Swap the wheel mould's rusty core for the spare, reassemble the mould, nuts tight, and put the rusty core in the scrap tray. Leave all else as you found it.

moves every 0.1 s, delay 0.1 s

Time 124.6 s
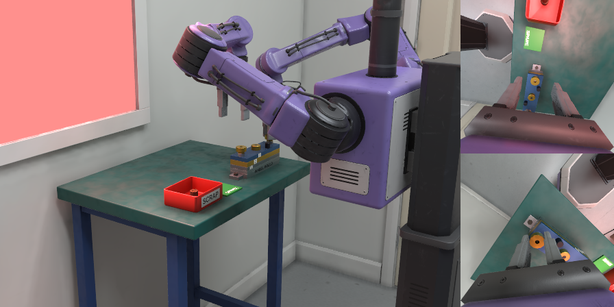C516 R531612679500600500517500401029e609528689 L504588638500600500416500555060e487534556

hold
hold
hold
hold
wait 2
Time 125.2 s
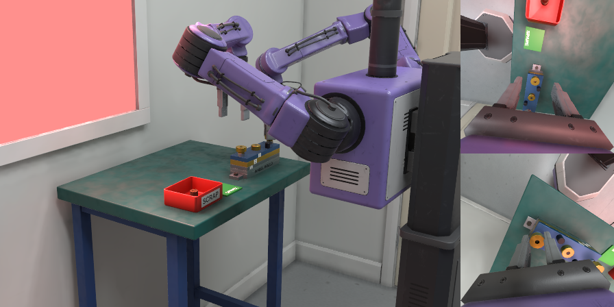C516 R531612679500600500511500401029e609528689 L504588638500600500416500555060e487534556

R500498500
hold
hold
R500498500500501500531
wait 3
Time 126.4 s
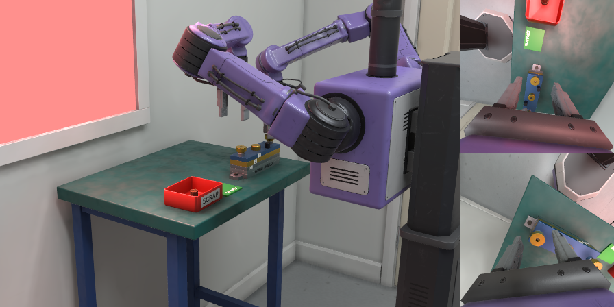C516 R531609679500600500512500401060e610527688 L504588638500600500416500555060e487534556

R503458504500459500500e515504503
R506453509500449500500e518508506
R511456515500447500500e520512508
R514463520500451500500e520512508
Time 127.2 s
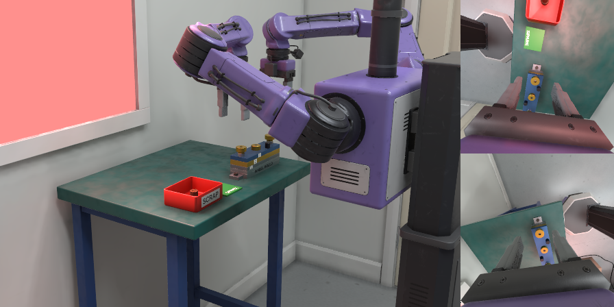C516 R536588686500600500583500444060e620531691 L504588639500600500416500555060e487534556

hold
R500500500500499500500
hold
hold
hold
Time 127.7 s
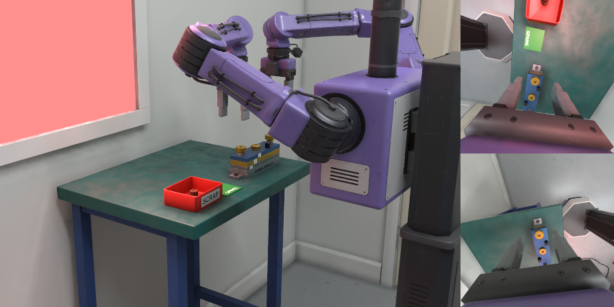C516 R536588687500600500584500446060e620531691 L504588638500600500416500555060e487534556

hold
hold
hold
hold
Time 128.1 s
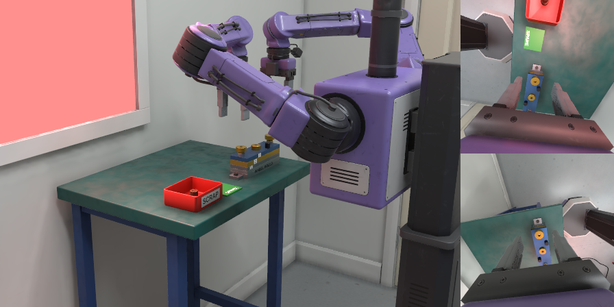C516 R536588687500600500584500446060e620531691 L504588638500600500416500555060e487534556

hold
hold
hold
hold
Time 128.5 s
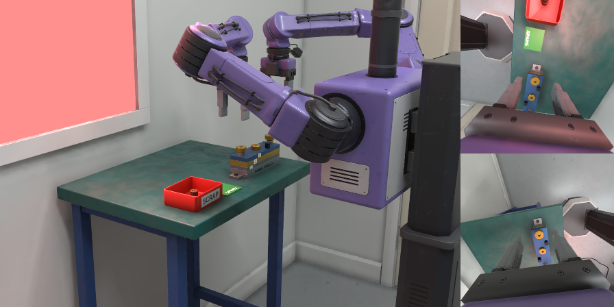C516 R536588687500600500584500446060e620531691 L504588638500600500416500555060e487534556

done
